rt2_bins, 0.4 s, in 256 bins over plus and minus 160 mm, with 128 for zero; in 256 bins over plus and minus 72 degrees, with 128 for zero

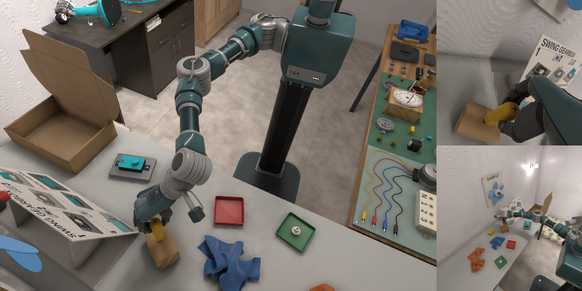R 758 -236 954, 0 -1 -100, 66 -75 1, 19, tips 15 27 124, 23 63 125, 6 60 125, -10 43 55, -22 41 50. Base. Camera 1000 -4 1645, -62 -20 -76, -36 93 5

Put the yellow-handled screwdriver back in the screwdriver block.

0 129 128 126 128 128 127 240 126 114 132 129 140 133 128 130 129 128 128 128 128 128 128 128 128 128
